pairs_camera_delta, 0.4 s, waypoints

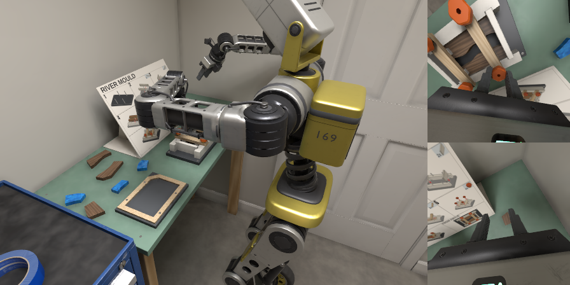R -52 -314 1210, -48 46 75, 63 -42 66, 42. L -142 -51 1031, -2 83 55, -91 21 -35, 29. Base. Camera 614, 2 -83 -55

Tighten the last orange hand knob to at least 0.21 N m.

R: position x=+0 y=+0 z=+0 rotation rx=-0.2 ry=+0.1 rz=+0.1 | L: position x=+0 y=+0 z=+0 rotation rx=-0.1 ry=+4.7 rz=+3.2 grip=+15 | base forward=+0 left=+0 turn_left=+0.0
